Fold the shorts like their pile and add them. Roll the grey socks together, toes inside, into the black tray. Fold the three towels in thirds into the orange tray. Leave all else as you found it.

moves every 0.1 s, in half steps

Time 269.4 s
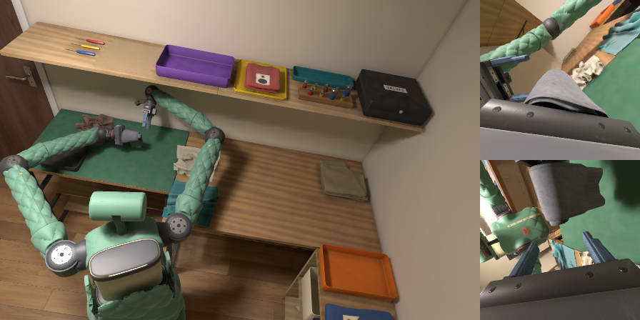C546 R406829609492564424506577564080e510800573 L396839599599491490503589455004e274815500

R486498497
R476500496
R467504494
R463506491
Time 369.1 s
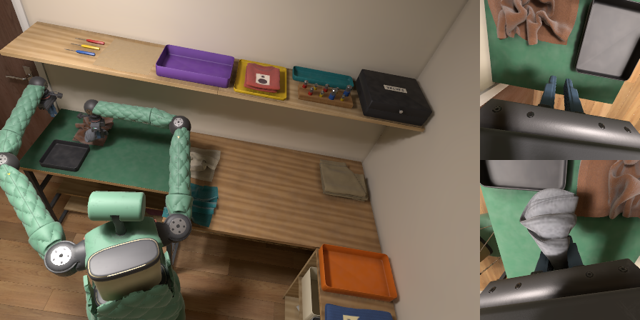C546 R341847601500600500477500597021e465786572 L271834620510599504486506401016e270804493

R576494529500478498500e551522512 L565490478524518492500
R578496529500478498500e551518508 L573492477528518493500
R576496529500478500500e551520508 L575492478528518491500
R578496529498478500500e551524508 L575492478528520491500
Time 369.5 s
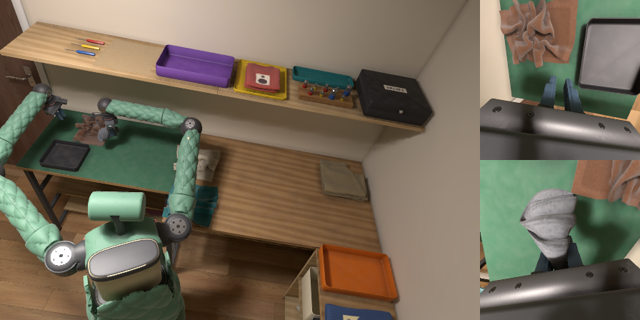C546 R355847607500600501463499593020e480788573 L284833616516597520475523406016e258807481

R574496528498478500500e548522505 L573494481528520493500
R574496528500478500500e550522503 L569498480529522495500
R572496526500476500500e548522503 L567496480529522497500
R572498526500474500506e544524502 L565496480529522499500
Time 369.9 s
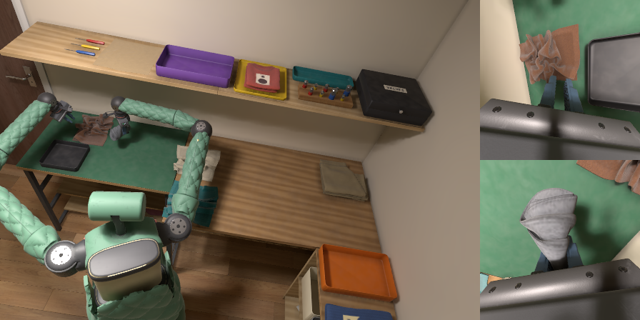C546 R373847614500600500446500584020e494790573 L300832612525589539461546420016e251812472

R569498525500474500500e540524501 L563500481529520499500
R568500527500474500500e540526501 L560502483529522497500
R569500525500472498500e539522499 L560500483527522497500
R569502525500472498500e537522499 L561504481529522499500
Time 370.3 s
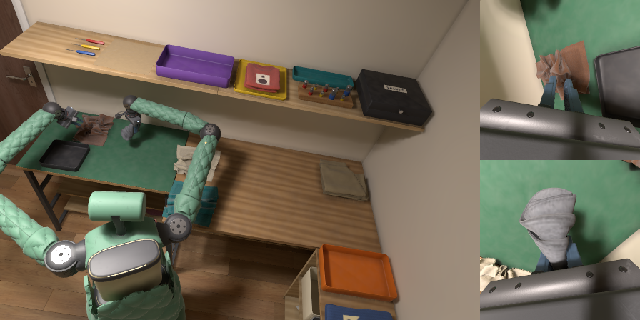C546 R388847620500600500430500572020e506794572 L313833608533579552450561438016e246818467

R561500524500476500500e531522500 L563502481529522499500
R551500520500480500500e524522500 L560502483529520499500
R536500513500484500500e512516502 L560502485529520499500
R521498506500490500500 L561504487529522499500
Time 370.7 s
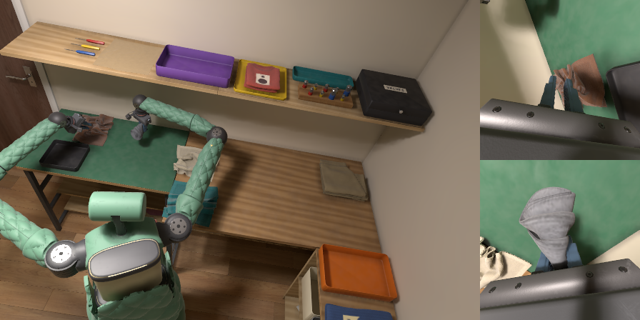C546 R399848624500600500420500560020e514796571 L327834605541567562442572461016e243825463

L563504487530520502500
R502498498 L563504489530516504500
L563502491531512506500
L563502491533510506500e504526511
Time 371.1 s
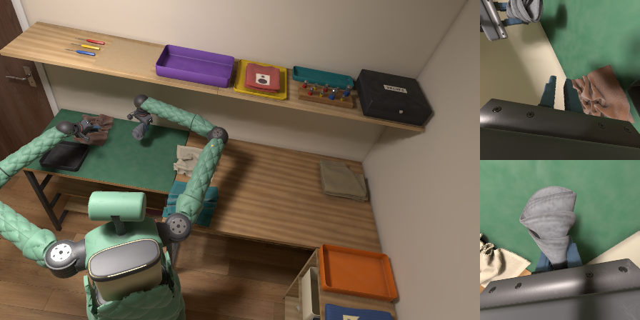C546 R400848625500600500419500559020e515797570 L340835603548553570437576486016e243831463

L565504490533510508500e504524511
L563506489533510508500
L565510490533510508500
L565506492533510508500
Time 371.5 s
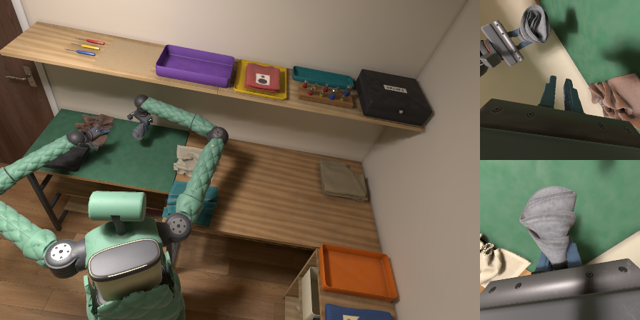C546 R400848625500600500419500559020e515796570 L355837601551537578432572510016e244837466

L565506490533510508500
L567510490533510508500
L567510490533510508500
L565510490533510508500
